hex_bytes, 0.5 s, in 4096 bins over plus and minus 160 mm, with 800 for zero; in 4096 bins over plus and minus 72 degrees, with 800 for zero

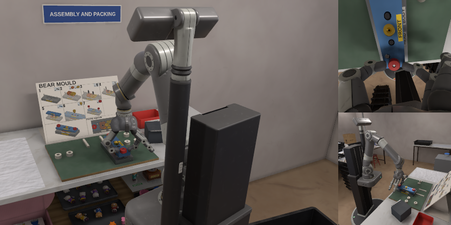R -154 748 1345, 0 100 0, 94 0 34, 37, tips 0 -32 157, 30 118 162, 0 28 160, -30 119 162. Base. Camera 812, 2 38 92, 100 -6 0

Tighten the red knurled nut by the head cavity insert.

8038048017FE7FF775D8B8008228068008147F480078E80280081A7E4800800800
